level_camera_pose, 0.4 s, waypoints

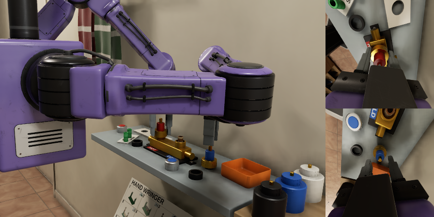R 142 258 837, -1 100 0, 35 0 94, 42. L 0 283 984, 0 100 0, 98 0 22, 42. Base. Camera 347, 1 21 98, 100 -3 0
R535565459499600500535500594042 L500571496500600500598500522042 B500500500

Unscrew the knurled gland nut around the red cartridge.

L500571496500600500600500492055
